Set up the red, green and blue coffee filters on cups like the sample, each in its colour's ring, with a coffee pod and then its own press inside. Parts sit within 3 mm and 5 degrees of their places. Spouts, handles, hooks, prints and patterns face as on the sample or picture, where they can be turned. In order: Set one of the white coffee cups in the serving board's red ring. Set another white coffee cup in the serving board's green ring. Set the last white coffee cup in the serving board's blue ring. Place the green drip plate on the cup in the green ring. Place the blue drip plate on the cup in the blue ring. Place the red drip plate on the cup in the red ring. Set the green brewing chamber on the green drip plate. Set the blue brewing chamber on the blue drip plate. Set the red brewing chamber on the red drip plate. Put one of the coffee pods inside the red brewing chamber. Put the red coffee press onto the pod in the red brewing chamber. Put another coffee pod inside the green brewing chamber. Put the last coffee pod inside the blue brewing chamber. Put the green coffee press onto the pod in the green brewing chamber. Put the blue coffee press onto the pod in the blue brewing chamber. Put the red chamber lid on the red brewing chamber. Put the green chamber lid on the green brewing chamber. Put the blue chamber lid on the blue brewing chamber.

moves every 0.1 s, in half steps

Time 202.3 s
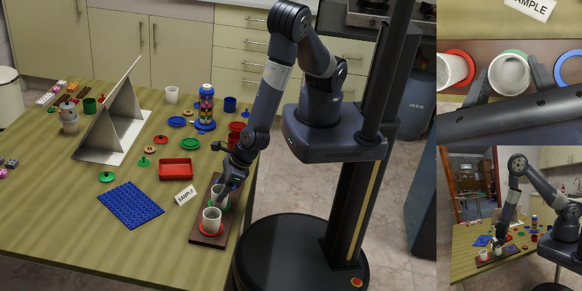C534 R512740535458591498494500600055e553607556

hold
hold
R500500502500500498515
hold
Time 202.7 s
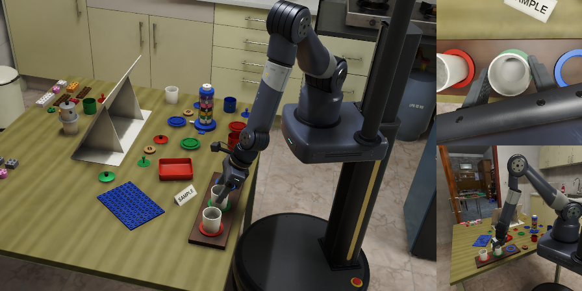C534 R512741535459591497494500600056e553607556

hold
hold
R501488504
R501468504
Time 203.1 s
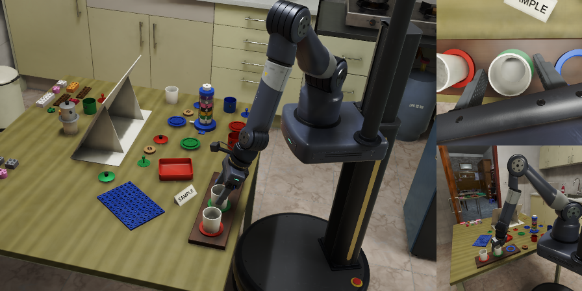C534 R512740535459591497494500600070e553607557

R498444509500502500500
R494424520500506498500
R485426542499512496500
R473446572501516494500
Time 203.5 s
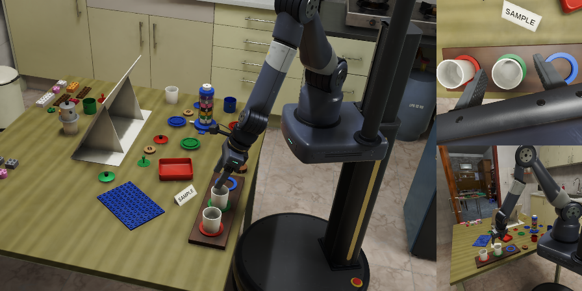C534 R511726540460592499499500600070e558596567

R463468592501518494500
R460480599499520494500
R460488599499522494500
R460492599501520494500
